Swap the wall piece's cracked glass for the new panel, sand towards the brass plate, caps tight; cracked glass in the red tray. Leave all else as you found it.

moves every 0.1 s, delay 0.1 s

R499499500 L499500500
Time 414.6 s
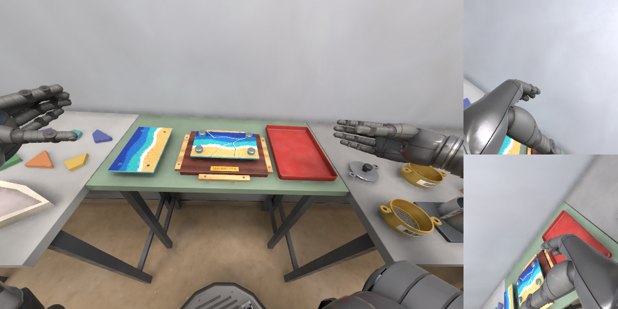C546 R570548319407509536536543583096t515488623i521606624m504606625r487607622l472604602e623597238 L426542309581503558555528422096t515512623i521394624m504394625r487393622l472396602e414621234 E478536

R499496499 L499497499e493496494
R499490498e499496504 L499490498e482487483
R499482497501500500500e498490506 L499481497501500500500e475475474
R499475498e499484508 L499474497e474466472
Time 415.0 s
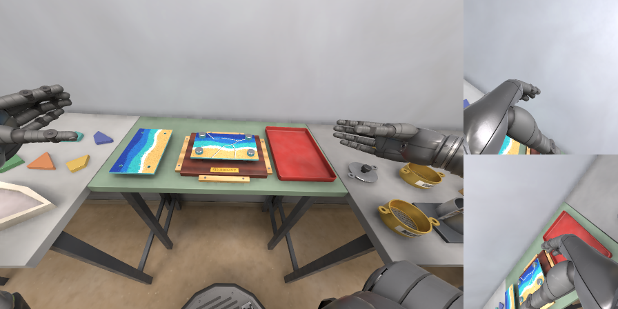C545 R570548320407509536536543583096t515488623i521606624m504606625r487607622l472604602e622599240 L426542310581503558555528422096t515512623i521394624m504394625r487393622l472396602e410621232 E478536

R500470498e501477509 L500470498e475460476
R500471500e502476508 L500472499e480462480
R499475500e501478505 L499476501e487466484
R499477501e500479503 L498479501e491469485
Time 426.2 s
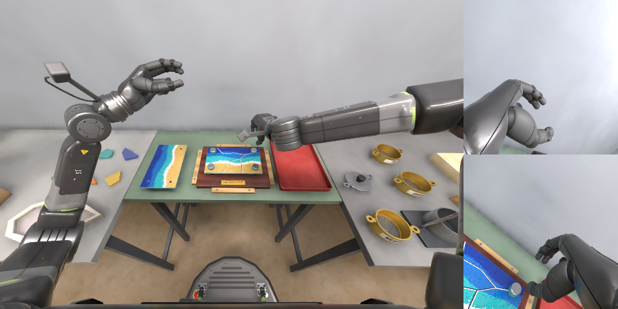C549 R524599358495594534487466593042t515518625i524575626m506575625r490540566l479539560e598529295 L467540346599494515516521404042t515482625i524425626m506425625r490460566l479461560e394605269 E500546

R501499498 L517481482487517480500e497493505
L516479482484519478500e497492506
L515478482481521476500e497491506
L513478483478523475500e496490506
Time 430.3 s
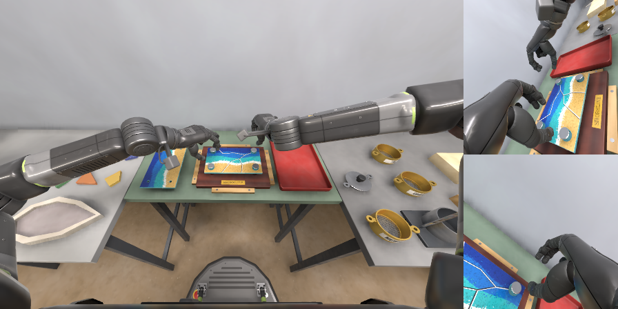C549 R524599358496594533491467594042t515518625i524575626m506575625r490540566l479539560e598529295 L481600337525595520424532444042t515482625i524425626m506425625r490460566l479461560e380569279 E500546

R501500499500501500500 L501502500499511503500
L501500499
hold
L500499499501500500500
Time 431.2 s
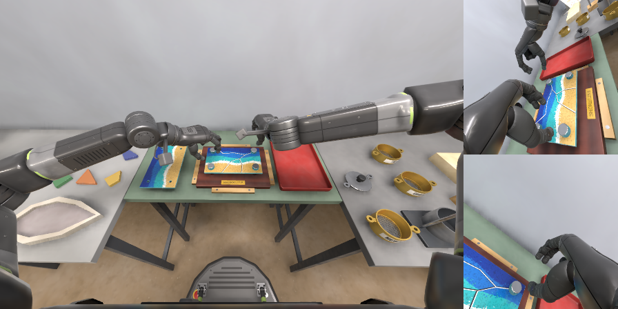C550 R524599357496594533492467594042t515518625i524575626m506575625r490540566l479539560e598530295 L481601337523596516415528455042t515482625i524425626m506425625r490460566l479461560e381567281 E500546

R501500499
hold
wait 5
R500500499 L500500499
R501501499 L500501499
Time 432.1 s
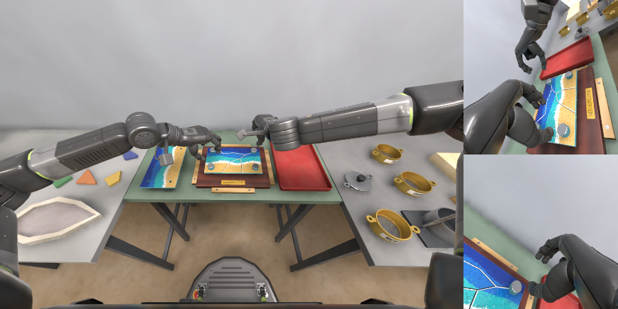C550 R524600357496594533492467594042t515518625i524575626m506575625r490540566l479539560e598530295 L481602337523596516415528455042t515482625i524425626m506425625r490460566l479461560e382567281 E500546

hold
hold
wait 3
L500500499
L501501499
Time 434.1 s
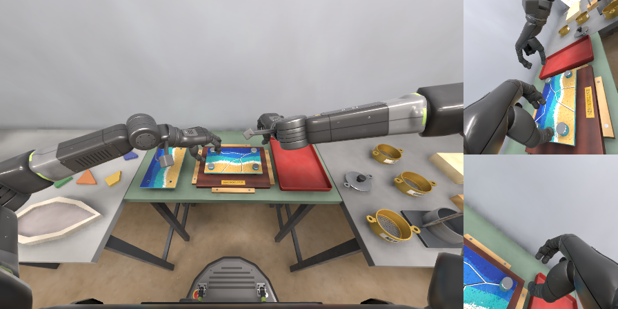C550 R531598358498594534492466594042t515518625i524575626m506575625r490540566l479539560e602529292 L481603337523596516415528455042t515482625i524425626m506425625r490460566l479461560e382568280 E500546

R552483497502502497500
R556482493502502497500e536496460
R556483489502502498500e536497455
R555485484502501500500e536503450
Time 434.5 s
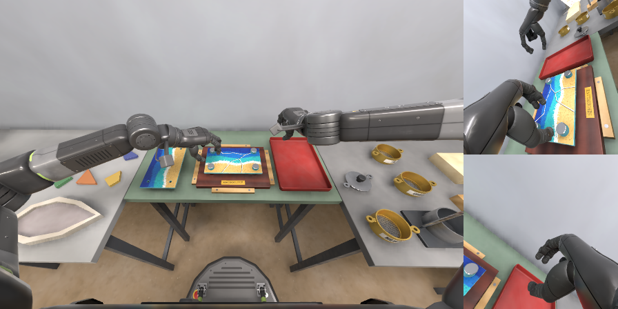C549 R551592357503593536493464593042t515518625i524575626m506575625r490540566l479539560e614526279 L481603337523596516415528455042t515482625i524425626m506425625r490460566l479461560e381568281 E500546

R550488480502500502500e535511447
R543491477503499504500e533518445
R534493475503498505500
R523495474504497507500
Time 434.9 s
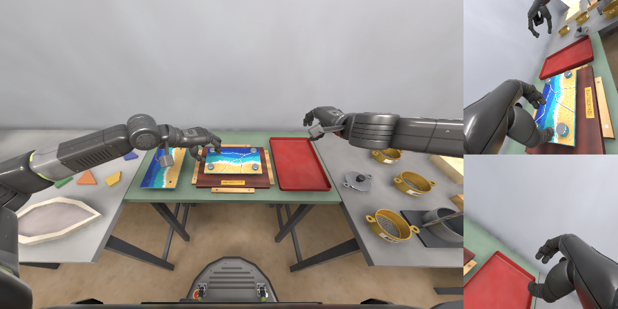C549 R571588351501592539495461592042t515518625i524575626m506575625r490540566l479539560e628530258 L481603337523596516415528455042t515482625i524425626m506425625r490460566l479461560e381568281 E500546

R513497475505496508500e519539454
R504498477506495509500e513542460
R495497480507493510500
R488497482507492510500
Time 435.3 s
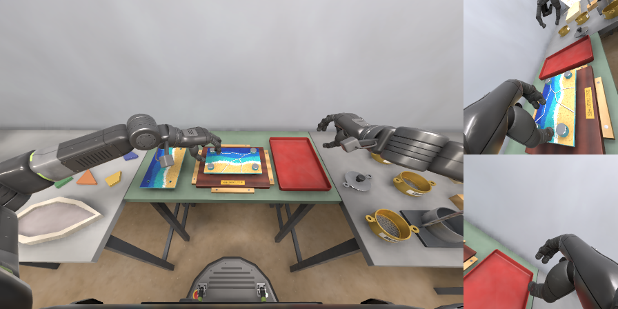C549 R577586341489589545494454589042t515518625i524575626m506575625r490540566l479539560e636545240 L481603338523596516415528455042t515482625i524425626m506425625r490460566l479461560e381568281 E500546

R483495485507492510500e500544478
R481493488508493509500e498541484
R480492490508493508500e496538489
R482493492507494507500e495530493
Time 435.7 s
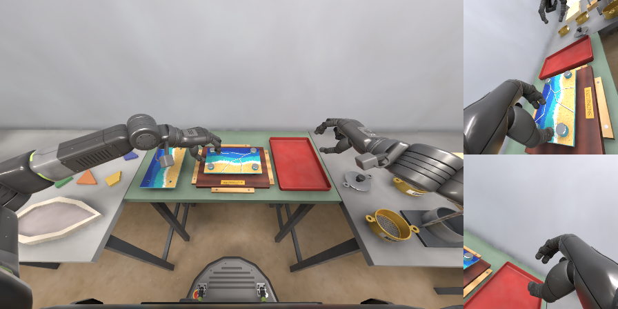C549 R571584336473581552492444583042t515518625i524575626m506575625r490540566l479539560e637562230 L481603338523596516415528455042t515482625i524425626m506425625r490460566l479461560e381568281 E500546

R485494494505495505500e496524495
R489494496504496504500e496516498
R493496497e498509499
Re499503500
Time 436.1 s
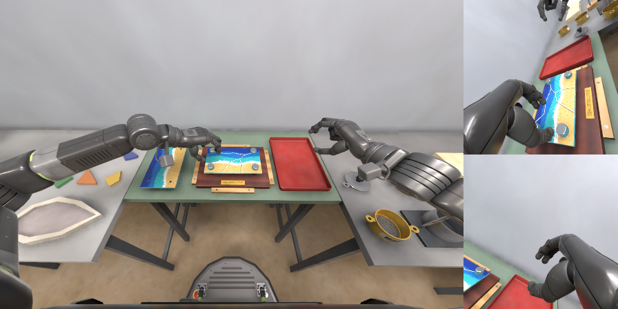C549 R564582333463574556491437577042t515518625i524575626m506575625r490540566l479539560e635572228 L481603338523596516415528455042t515482625i524425626m506425625r490460566l479461560e381568281 E500546

hold
hold
R500500500
hold
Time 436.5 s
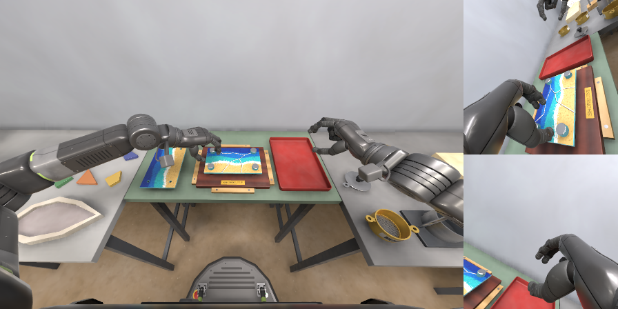C549 R564581333463574556491437577042t515518625i524575626m506575625r490540566l479539560e635573228 L481603338523596516415528455042t515482625i524425626m506425625r490460566l479461560e381568281 E500546

R500500500
R501501501500501500500
R502502503499502501500
R502504504498503502500
R503506506497504502500e497511505
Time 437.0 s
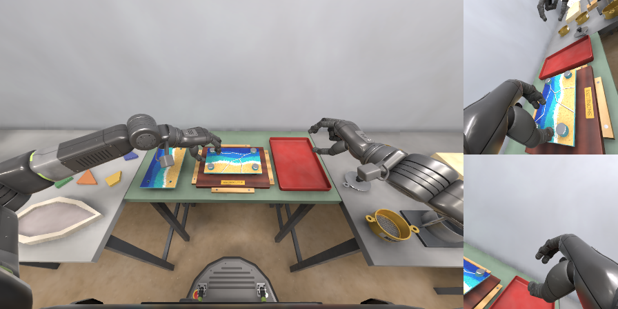C549 R565582334463574556493437578042t515518625i524575626m506575625r490540566l479539560e635574228 L481603338523596516415528455042t515482625i524425626m506425625r490460566l479461560e381568281 E500546

R503509507497504503500e495515506
R502510509496504504500e495517507
R500513510495505504500
R497513511494505504500
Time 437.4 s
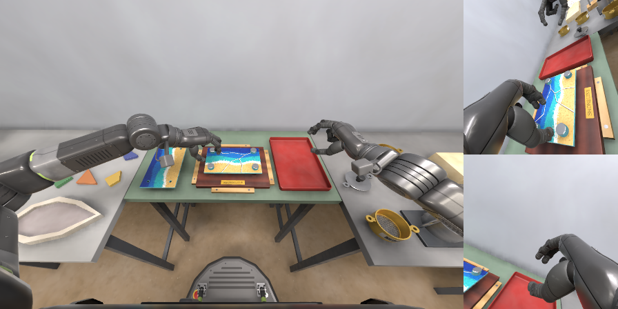C549 R566586337462575555500441581042t515518625i524575626m506575625r490540566l479539560e633579230 L481603338523596516415528455042t515482625i524425626m506425625r490460566l479461560e381568281 E500546

R493515512494504504500
R489515514493503504500
R484516515493503503500e489519526
R479515515493502503500e488516530
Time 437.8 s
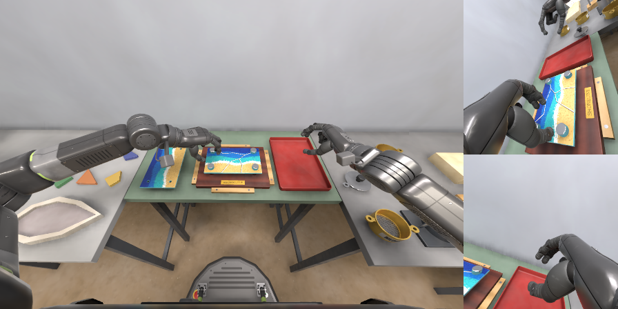C549 R563592341461578550508449586042t515518625i524575626m506575625r490540566l479539560e630586237 L481603338523596516415528455042t515482625i524425626m506425625r490460566l479461560e381568281 E500546

R474514514493500502500e487512532
R470512514493499500500e485510536
R466510514493498498500e484506540
R464509513494498497500e483503541
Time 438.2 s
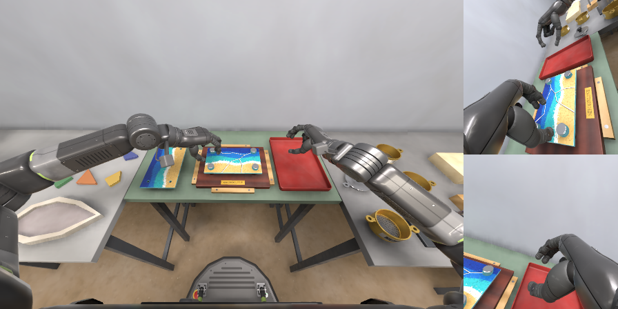C549 R553598347460581542509458590042t515518625i524575626m506575625r490540566l479539560e625592249 L481603338523596516415528455042t515482625i524425626m506425625r490460566l479461560e381568281 E500546

R463506511494497495500e482498542
R463504510495497493500e482493542
R464502509496497492500e482488541
R467500507497497490500e482484539
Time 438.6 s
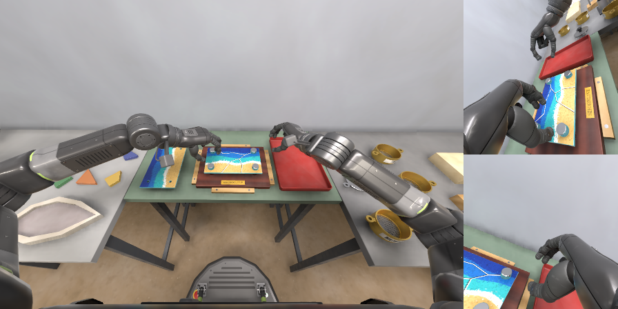C549 R539601352465587534503464593042t515518625i524575626m506575625r490540566l479539560e618591266 L481603337523596516415528455042t515482625i524425626m506425625r490460566l479461560e381568281 E500546

R471498506498497489500e483482536
R476497505500498489500e484480532
R480497505501498489500e484478529
R484496505501499489500e486478525
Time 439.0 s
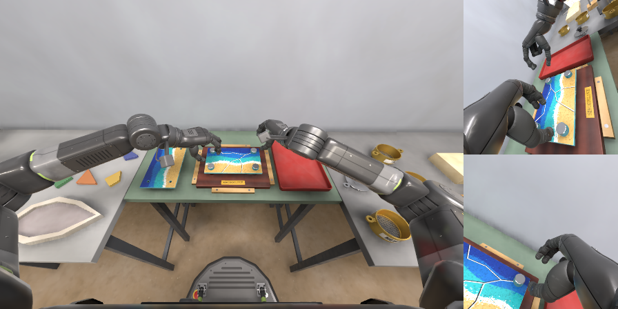C549 R528602354476592531495467594042t515518625i524575626m506575625r490540566l479539560e611585280 L481603337523596516415528455042t515482625i524425626m506425625r490460566l479461560e381568281 E500546

R487495504501499489500e486479522
R491495503501500490500e489480518
R494496503502500492500e491483514
R496496502502500493500e492486511
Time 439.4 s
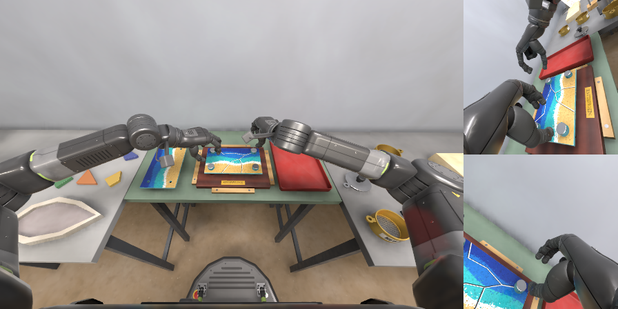C549 R524601356488594532489467594042t515518625i524575626m506575625r490540566l479539560e606576289 L481603337523596516415528455042t515482625i524425626m506425625r490460566l479461560e382568281 E500546

R498496501501500495500e494490508
R499496501501500497500e496493505
hold
hold
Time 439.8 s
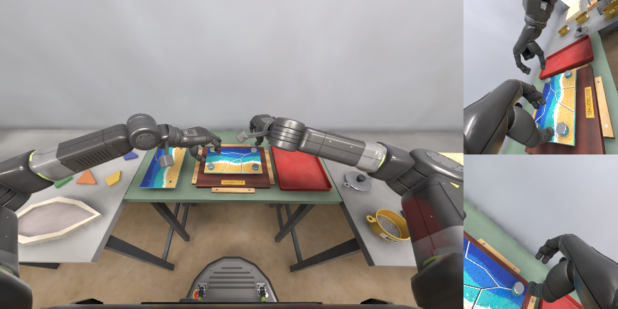C550 R523599357495594534487466593042t515518625i524575626m506575625r490540566l479539560e604572292 L481603337523596516415528455042t515482625i524425626m506425625r490460566l479461560e381568281 E500546

hold
R500504499496512502500 L500503499499510504500
R500509500492525503500 L500507500499521507500
R499515501488537505500 L501511501498532510500
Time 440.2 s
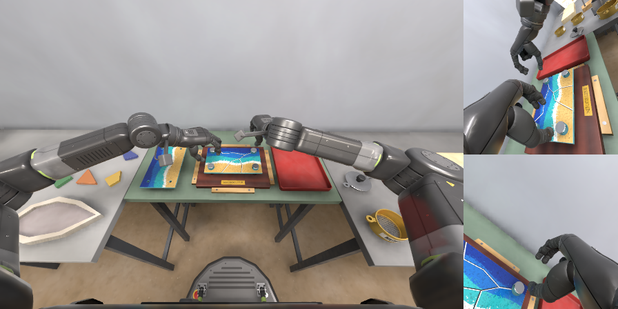C549 R523600357497595531496469595042t515518625i524575626m506575625r490540566l479539560e602572294 L480604337521597514411525462042t515482625i524425626m506425625r490460566l479461560e382568282 E500546

R499517502487543505500e450511523 L502513500498538512500
R499519501486547506500e446510521 L503512500498541513500
R500518500485548506500e448505518 L503512499498540513500
R501517499486543505500e457495515 L502512499498533511500
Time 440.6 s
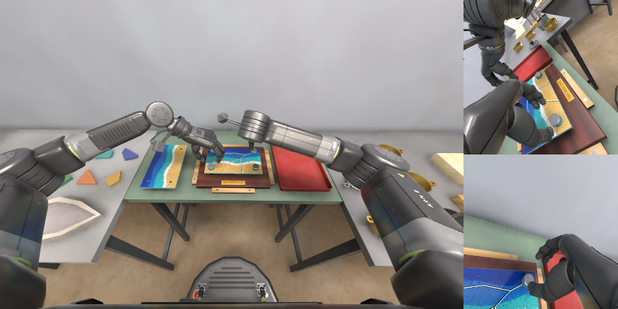C550 R523608358502599514552487585042t515518625i524575626m506575625r490540566l479539560e585577301 L481610337510599503401509510042t515482625i524425626m506425625r490460566l479461560e392569291 E500546

R501515499489535503500e470482513 L502513498499524508500
R501515499494522502500e484481509 L501513498500514505500
R501516499497511501500e494487505 L501514498
R501513499e499494502 L500511499
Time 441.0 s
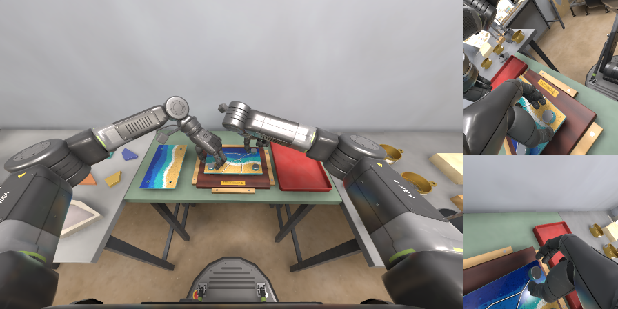C550 R523615357500600500582500557042t515518625i524575626m506575625r490540566l479539560e573572306 L481615337500600500408500539042t515482625i524425626m506425625r490460566l479461560e402569298 E500546

R501508499500500500500e500496501 L501507500
R501503499e500497500 L500503500
R501503499
hold
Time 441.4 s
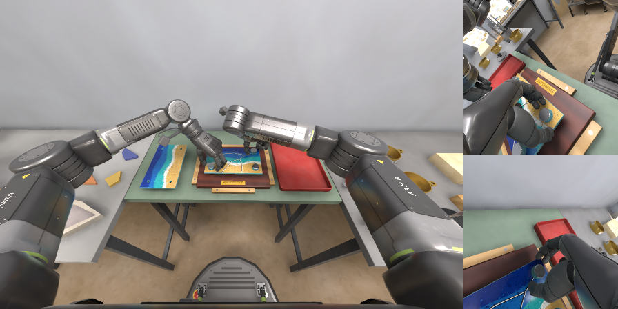C549 R523618357500600500582500557042t515518624i524575626m506575625r490540566l479539560e573570307 L481618337500600500408500539042t515482625i524425626m506425625r490460566l479461560e403570299 E500546

hold
R500501498t500503500i500496500m500498501 L500500498t500497500i500504500m500503500
R500500498t500505500i500494500m500496501e501495501 L500498498t500494500i500506500m500505500
R500498497i500494500e501491502 L500497497
R500497496t500505500i500499499m500495500e501490502 L500496497t500495500i500506500m500505500
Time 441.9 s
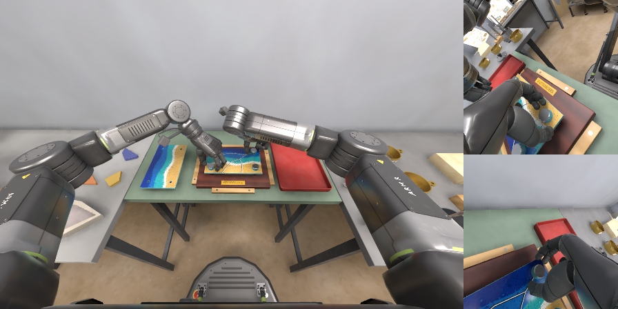C549 R523618357500600500583500557039t515520624i524574626m506574625r490540566l479539560e573570307 L481618337500600500408501539038t515480625i524427626m506427625r490460566l479461560e403570298 E500546

Rt500504500m500494500e501492501 L500496497t500496500i500506500m500505500
Rt500504500m500494500 Lt500496500i500506500m500505500
Rt500504500i500501500m500494500 L501498498500499500500t500495500i500506500m500505500
R501499499500499500500t500504500m500494500 L501499499t499495500i500506500m500505500
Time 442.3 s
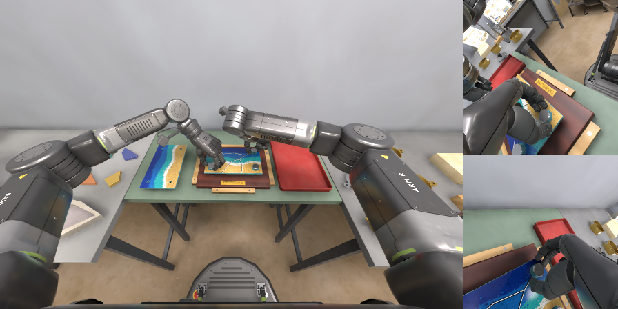C550 R523617356500600500582500557030t515525625i524572625m506567626r490540566l479539560e573566308 L481617336500600500408500538025t516474625i524435626m506433625r490460566l479461560e402570298 E500546

R501499499500498500500t500505500m500494500 L501499499500498500500t499498500m500505500
R500499499500496500500t499505500m500500499 L500499499500497500500t500500499i500501499m500505500
R500499499500490500500t499500500m500498499e508495499 L500499499500490500500t500497499i500503499m500501500
R500499499500481500500t500506498i499497500m500495498r500500499l500500499 L500500500500481500500t501490498i499506499m500502499r500500499l500500499
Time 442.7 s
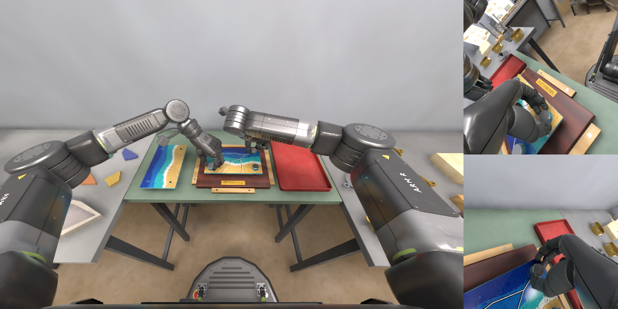C550 R523617356500600500581500559024t515529625i524573625m506564626r490540566l479539560e574566307 L481617336500600500407500536020t515473625i524438626m506438626r490460566l479461560e401570297 E500546

R501499499500467501500t501511496i499494499m500490497r500500497l500500497 L500500499500467501500t501484496i498509497m500505497r500500497l501500497
R500499499500456501500t501517495i499492499m500490496l501500497 L500499499500456501500i498509497
R501498499500451501500t501515495m500490496r500500497e542491485 L500499499501451500500i498509497r500500497l501499497
R500498500501452501500t500515495i500496499m500489496r500500497l501501498 L500499499501452499500t504485496i498510497m499507497r500500497l501499497
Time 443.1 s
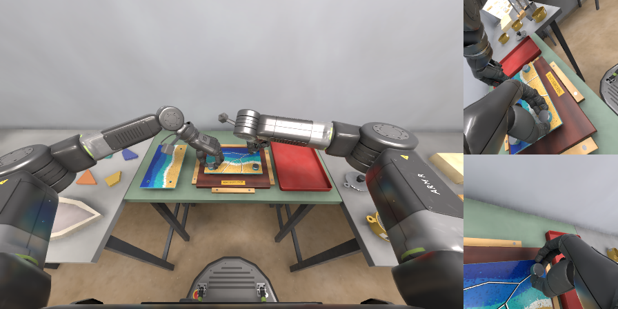C550 R523617356500600499552501586019t516531624i523567624m506563626r490540564l479539557e584564305 L481617336499600500400499497018t513471624i524439626m506438625r490460564l479461557e395569293 E500546

R500498500501454501500l501500498 L500499499500454499500t504483495
R499498500501455501500r500500497l500500498e530494484 L501499499500454499500t505482495i498511497m500508497r500500497l500500498
R499498500500455501500r500500497l500500498 L501499499500455500500m500508497r500500497l500500498
R499498500500455501500 L501499499500455500500l500500498
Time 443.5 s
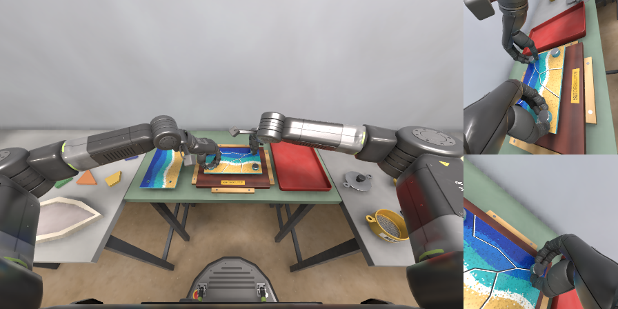C549 R523617356500600500491500600017t517531624i523565624m506562626r490540561l479540555e597561299 L480617336500600500421500439017t513470624i524439626m506438625r490460561l479460554e389567290 E500546

R499498500500456501500r500501497l500501498 L501499499500455500500r500499497l500499498
R499498499501457501500 L501499499500456500500
R498498499501458501500 L500499499500457500500
R498498499501458501500t498516496r500501499l500501498 L500499499500458501500
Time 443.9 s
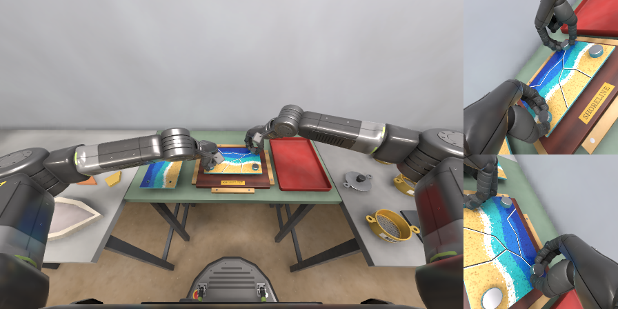C549 R524617356501600499437501577017t517531624i523565624m506562626r490541558l478540553e604560295 L480617336500600500470500405017t513471624i524440626m506439625r490459557l479459552e395570293 E500546

R498498499500458501500 L501499499500458501500t506481495r499499499l500499499
R498498499500456501500e482520509 L501499499500457501500e540510519
R498498499500454501500t499516495r499501499 L501499499499455500500e542496521
R498498498500450500500 L501500499499450500500e544481523
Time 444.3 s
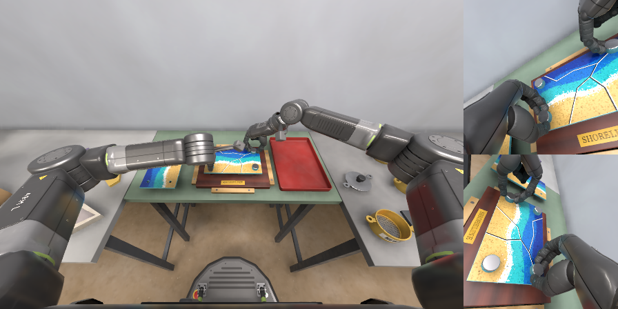C549 R524617357500600500405500531017t516531625i523565624m506561626r490541557l478541551e600564296 L480617336501600500526500403017t513471625i524440626m506439625r490458556l478458551e408575300 E500546

R498498498500446500500 L501500499499446501500e545463524
R498498498500443500500 L501499499499444501500e546453521
R498498497499446500500 L501499499499447501500t507481494r500499499e541457515
R498498497499463500500 L501498499499464501500e529474508
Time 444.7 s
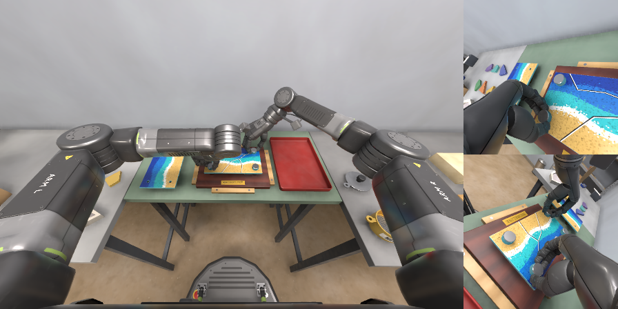C550 R524617357500600501407500463017t516531624i523565624m506561626r490542556l478541551e584567304 L480617336501600500582499443017t513470625i524439626m506438625r490458556l478458551e424563308 E500546

L501499499499483501500
hold
L501499499
hold
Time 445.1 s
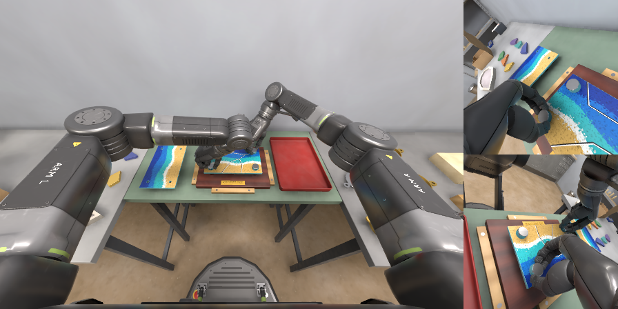C550 R523617357498600500424499435017t516531624i523565624m506561626r490542556l478541551e573566307 L480617336500600500596500472017t514470624i524439626m506438625r490457556l478458551e431556310 E500546

Rt499508498i500499500m500496498 L501499499500501500500t504491498i499506498m500504498
R499498496500502499500t500499500i500499500m500499500 L501499499500503499500t499500500i500501500m500501500e500493500
R499498496500507499500i500501500m500501500 L501499499499508499500t500501500i500499500m500499500e499490500
R500498497500514499500t500499500i500502500m500502500 L500499499499514500500t500502500i500498500m500499500
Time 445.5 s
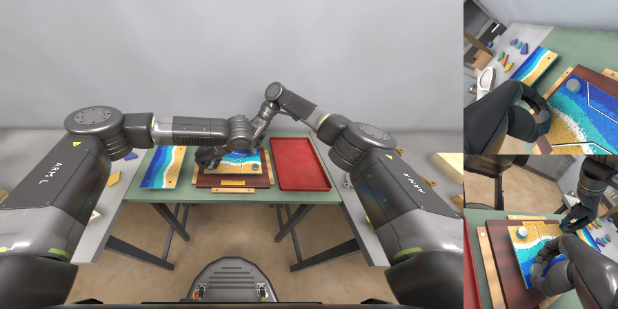C550 R523617357499600500423499436019t516529625i523565624m506561626r490542556l478541551e574566307 L480617336500600501596500470018t513471625i525439626m506437625r490457556l478458551e431556310 E500546

R501499498499526499500t500500499i500504500m500503499e530502490 L500499498499526500500t501502500i500498500m500498500
R501499498499541499500t500499499i500504500m500503500 L500499498499541500500t501503500i500497500m500498500
R501499498500551499500t500496500i500505501m500508500r500500503l500499503 L500498498500551500500t501506500i499492500m500493500r500500503l500501503e467484491
R501499497500554500500t499496500r500499504 L499499498500554500500t501503499i499493499r500501503
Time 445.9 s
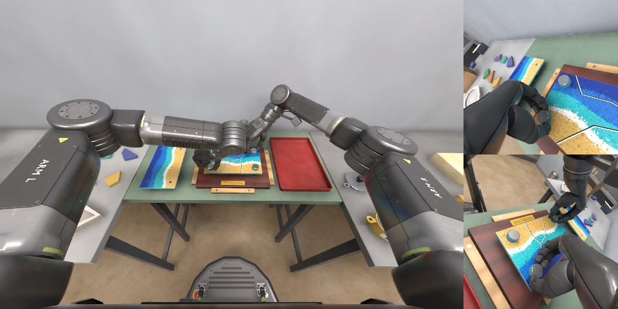C550 R523617356500600500406500465024t516527624i523568624m506564625r490542556l478541551e585566304 L480617336500600500580500440023t514474625i525436626m506435626r490457556l478458551e425552309 E500546

R500499498500553500500t499498500i500502501m500505500r501497505l501498506e539490480 L499498499500552500500t501502500i499496499m501497500r500502507l501502506
R499499499500549500500i500499501r500499505 L499499499500548500500r500501504l500501504
R499499499500544500500i500498500r500500504l500500503 L499499499500544500500l500500503e463493482
R500500498500542501500r500501503l500500502 L499499499500542499500t500499500r500500502l500500502
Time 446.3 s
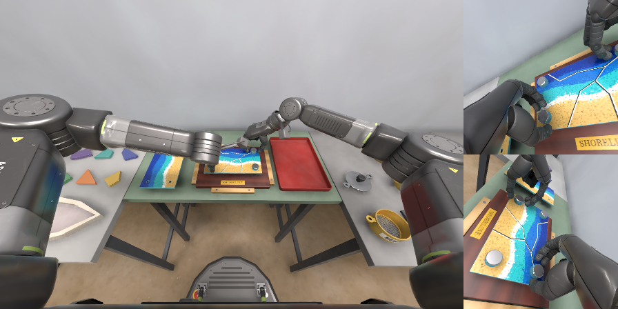C549 R523617356501600500406501534032t515524624i523572625m506570626r490540562l479539556e600563296 L480617336500600500523500403032t515477624i523430625m506430626r490459562l478460556e410547304 E500546

R500499499500541501500r500500502l500500502e505494497 L499499500500540499500
R500499499500541500500r500500502 L499499500500540499500r500500502
R499499499500542500500 L499499500500541499500r500500502l501500501e477491483
R499498499501543499500r500500501l501500501 L499499500500542499500r500500502
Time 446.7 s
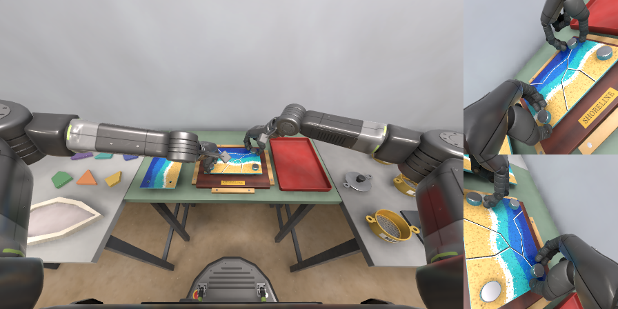C549 R523617356500600499438501578031t515524624i523570625m506570626r490540565l478539559e604560295 L481617336499600500467499406031t515476625i523430625m507430626r490459564l478460558e398546297 E500546

R499498500501542499500 L499499499500541500500
R500499500500538500500 L499499500500537499500r500501501l500501501
R500499500500534500500 L500498501500533499500
R501499499500532499500 L500499501500532499500e499509501
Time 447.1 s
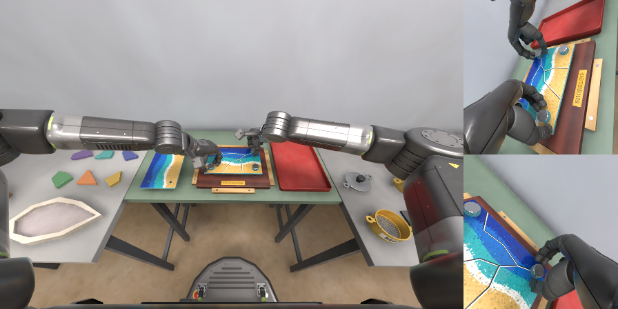C549 R523617357500600500488500599031t515524624i523570625m506570626r490540566l479539560e598561298 L480617336499600500423499437031t515476625i523430625m507430626r490459565l479460559e394541293 E500546

R500499499500534499500e473502514 L501498501500533500500e497529502
R500500499499537499500 L500499499500537500500e499545504
R499498499500539500500 L500498499500539499500e505548506
R500500498499544500500 L499500498500545500500
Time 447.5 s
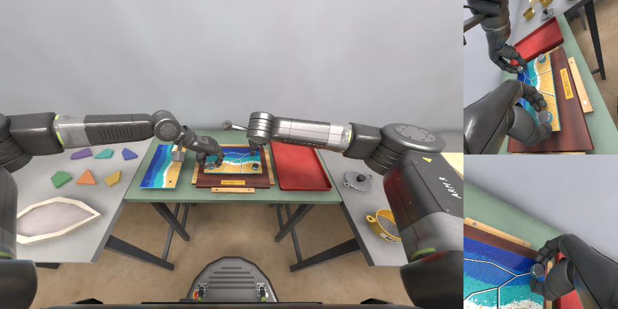C550 R523617356499600500527500596031t515524624i523570625m506570626r490540566l479539560e588562303 L480616336499600500405499470031t515476625i523430625m507430626r490460566l478461560e393549293 E500546

R500499499499549499500e457500513 L500499499500550500500
R501499499499538499500e465494510 L502498499500538499500
R501498499500519499500 L502499499500519499500
hold
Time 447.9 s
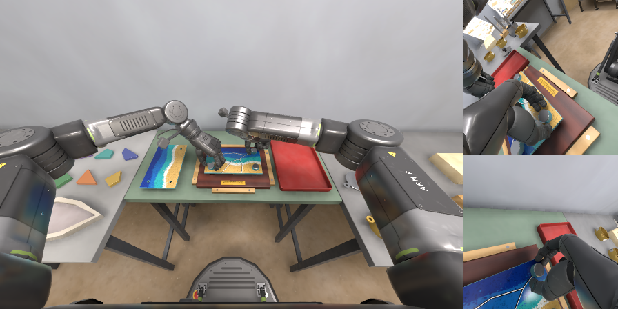C550 R523617356500600500580500560031t515524624i523570625m506570626r490540566l479539560e574563308 L481617336501600499406501534031t515476625i523430625m507430626r490460566l478461560e401560298 E500546

hold
hold
hold
hold
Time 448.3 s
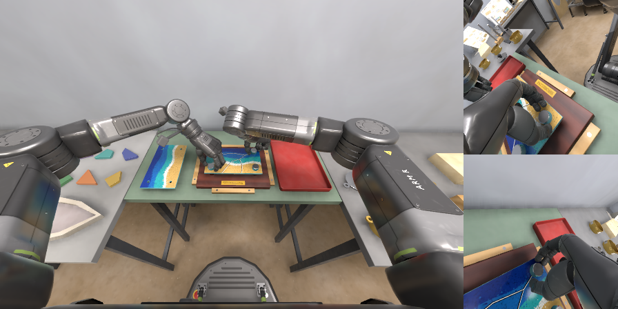C549 R523617356500600500583500556031t515524624i523570625m506570626r490540566l479539560e573563308 L481617336501600500408501539031t515476625i523430625m507430626r490460566l478461560e401560299 E500546

R501499500 L500500500
L500500500
hold
hold
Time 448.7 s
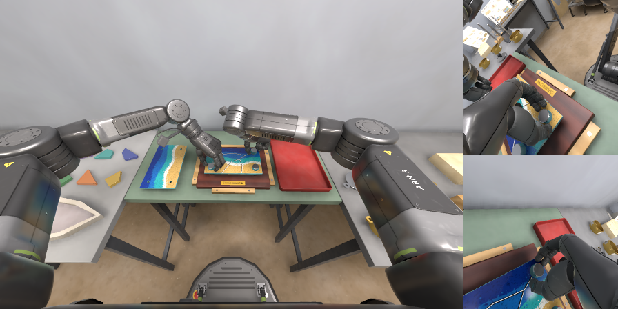C550 R523617356500600500582500557031t515524624i523570625m506570626r490540566l479539560e573563308 L480617336501600500408501538031t515476625i523430625m507430626r490460566l478461560e402561299 E500546

Rt500501500m500498499e499496501 Lt500498500i500502500m500502500
Rt500505500i500496500m500494499 Lt500494500i500505500m500506500
Rm500495500e500492501 L501498499
R501499499500499500500t500504500m500496500 L501498499500499501500t500495500i500505500m500506500
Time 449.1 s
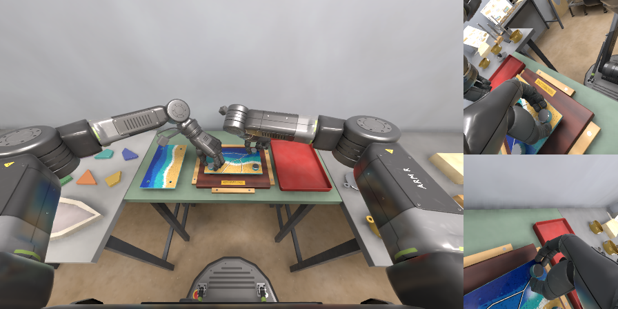C550 R523617356500600500583500556026t515526624i523568625m506567625r490540566l479539560e573561308 L480617336500600500408501538025t515473625i523433625m507434626r490460566l478461560e402560299 E500546

R501499499500498500500t500504500i500496500m500496500 L501498499500498501500t500495500i500505500m500506500
R501499499500496500500t500504500i500496500m500495500e504496499 L501498499501496500500t500500499i500505500m500501500
R501499499501490500500t500499500m500500501e506494499 L500499499501490500500t501496499i500502500m500502499
R500499499501481500500m500501500 L500499499500482500500t501489496i499504498m499505497r500499498l501499498
